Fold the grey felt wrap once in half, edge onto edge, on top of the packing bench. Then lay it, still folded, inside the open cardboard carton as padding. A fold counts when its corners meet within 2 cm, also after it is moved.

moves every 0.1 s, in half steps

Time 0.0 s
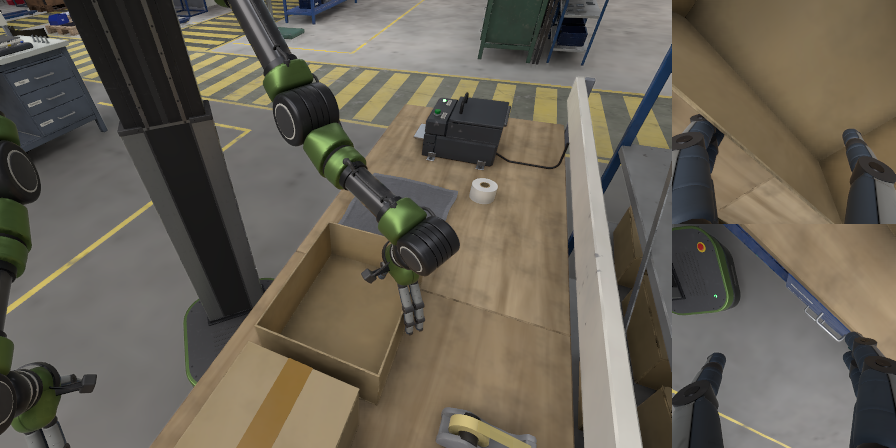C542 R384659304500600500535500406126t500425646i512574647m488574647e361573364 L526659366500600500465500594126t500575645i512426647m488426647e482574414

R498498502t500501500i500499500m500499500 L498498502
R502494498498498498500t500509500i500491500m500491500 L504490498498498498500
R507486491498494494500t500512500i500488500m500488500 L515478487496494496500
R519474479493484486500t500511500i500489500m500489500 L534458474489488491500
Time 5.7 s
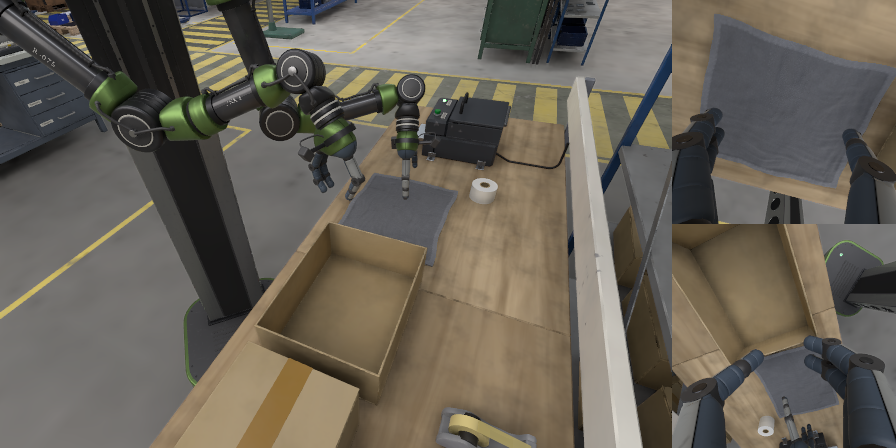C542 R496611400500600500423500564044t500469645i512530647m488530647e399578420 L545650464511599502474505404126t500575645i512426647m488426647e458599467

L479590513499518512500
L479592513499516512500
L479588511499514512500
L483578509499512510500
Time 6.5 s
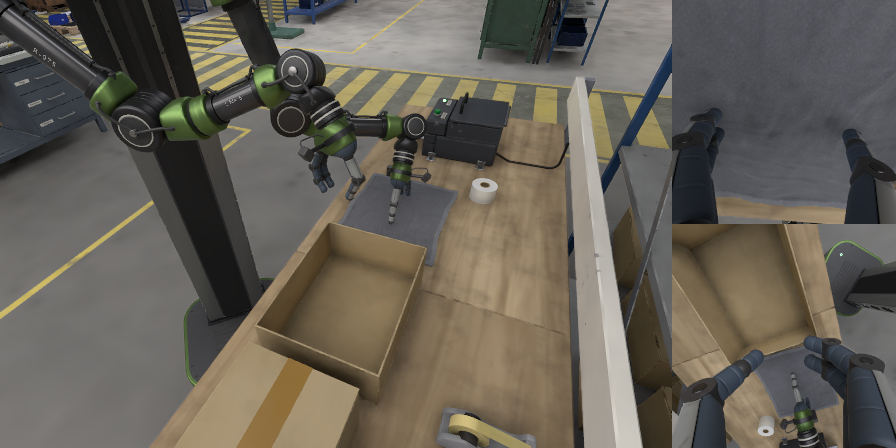C542 R496611400500600500423500564044t500469645i512530647m488530647e399578420 L541676467500600501461501408126t500575645i512426647m488426647e465597469

L496522502
hold
hold
L496502500
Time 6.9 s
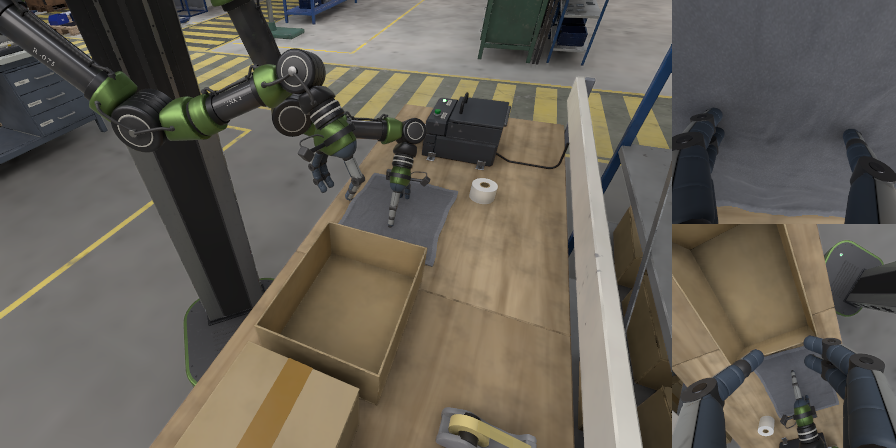C542 R496611400500600500423500564044t500469645i512530647m488530647e399578420 L541679467500600501461501408126t500576645i512426647m488426647e466597469

hold
hold
L498502500500492500500
L502502500500486500500
L504502502500476500500
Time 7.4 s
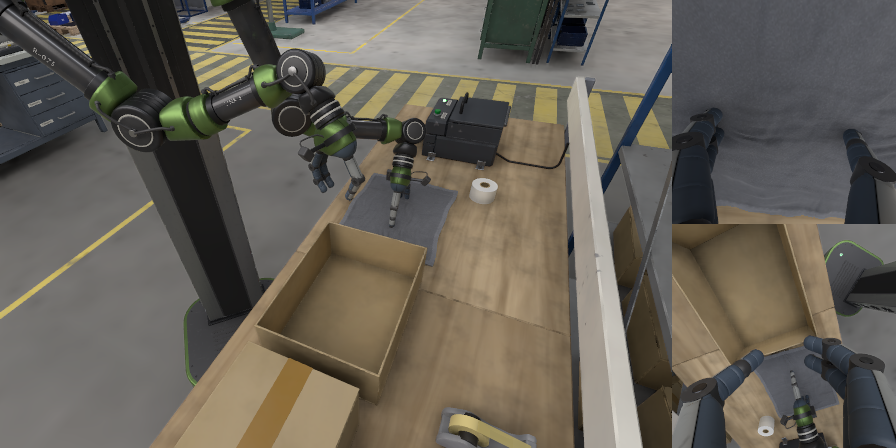C542 R496611400500600500423500564044t500469645i512530647m488530647e399578420 L541679467500600500465501406126t500576645i512426647m488426646e466597469

L506502502500470500500t500499500
L506502502500462500500t500498501
L508502501500458500500
L508502501500456500500
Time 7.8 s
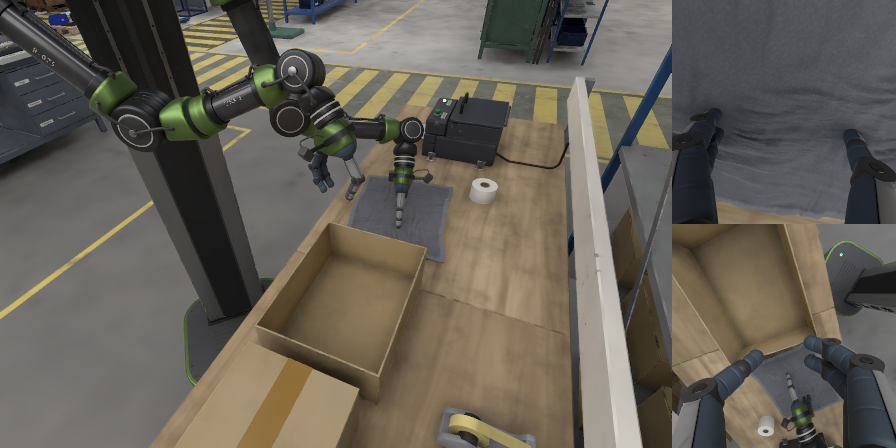C542 R496611400500600500423500564044t500469645i512530647m488530647e399578420 L543679467500600501484501401126t500576645i512426647m488425646e464597469

L510502501500456500500
L508502501500458500500m500501501
L508502501500462500500t500498501
L504502502500468500500m500502501
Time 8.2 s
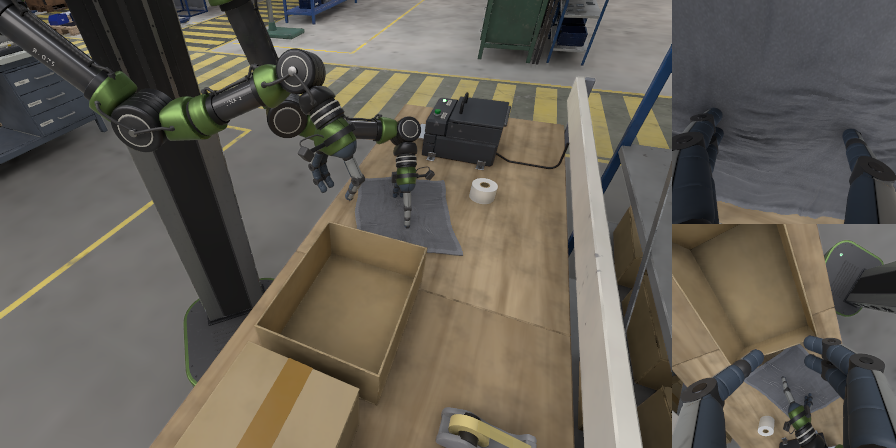C542 R496611400500600500423500564044t500469645i512530647m488530647e399578420 L545679467500600500507500400126t500575646i512426647m488425647e462598469

L504502500500476500500
L500502500500484500500
hold
Lm500502500
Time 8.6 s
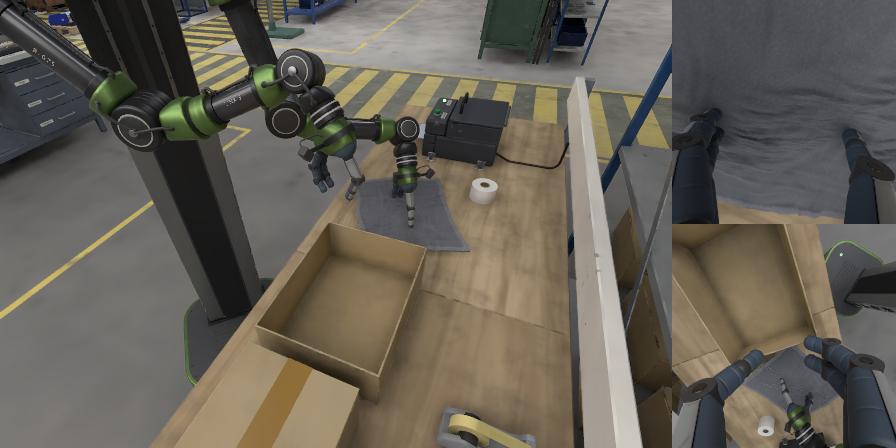C542 R496611400500600500423500564044t500469645i512530647m488530647e399578420 L545679467500600500515500401126t500575646i512426647m488426647e461598468

hold
hold
L500502500500492500500
L502502500500486500500
L504502498500476500500
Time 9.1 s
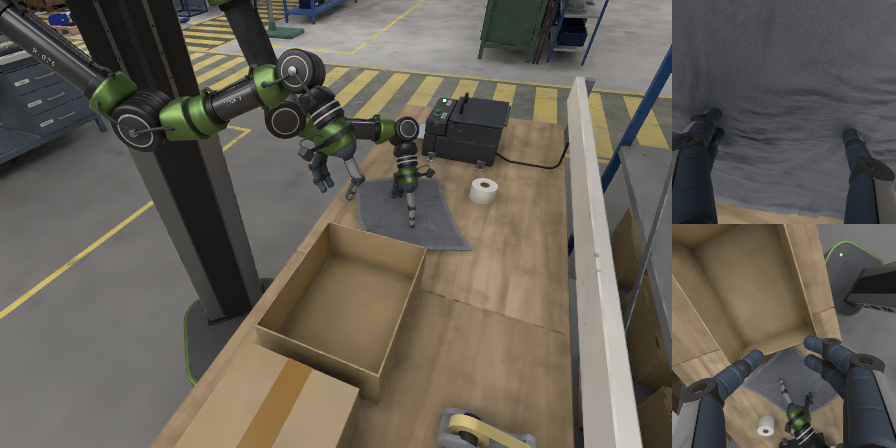C542 R496611400500600500423500564044t500469645i512530647m488530647e399578420 L546679467500600500519500402126t500575646i512426646m488426646e461598468

L504502498502470500500
L504502498502466500500
L504502498500462500500m500501501
L502502496500462500500t500498500i500501501
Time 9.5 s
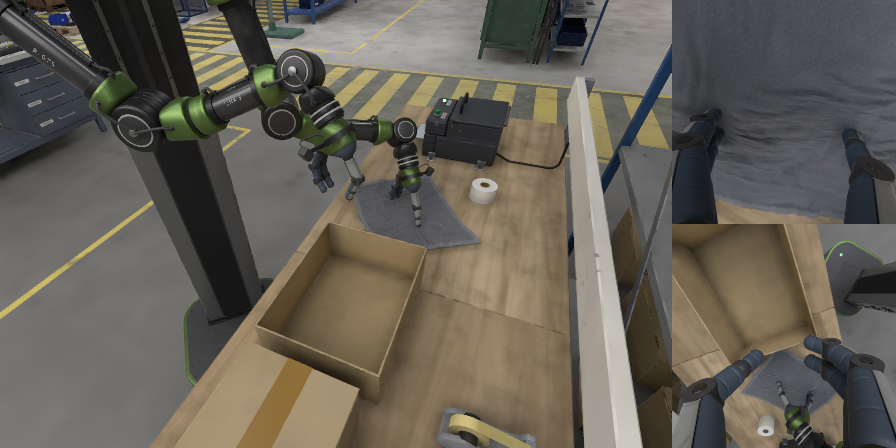C542 R496611400500600500423500564044t500469645i512530647m488530647e399578420 L547679467500600500537500407126t500575646i512426646m488426646e459598468

L502502494500462500500
L498502494500464500500
L495502492500464500500t500499500
L489502491500464500500
